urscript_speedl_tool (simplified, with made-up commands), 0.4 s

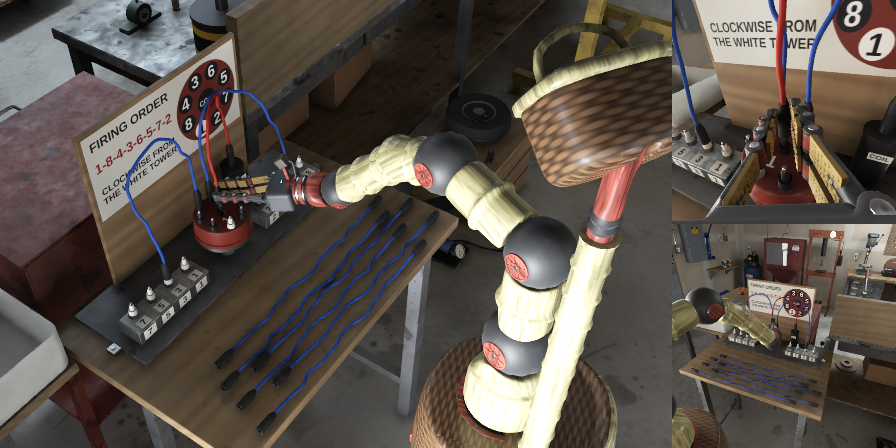R -261 1248 1368, -95 22 21, 21 0 98, 16. Base. Camera 1440, 0 70 71, 100 0 0

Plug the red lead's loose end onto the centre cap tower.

speedl(in_tool([-0.067, -0.005, 0.009, 0.01, -0.02, 0.01]), a=5)
rq_move(254)
set_base([0.000, 0.000, 0.000])
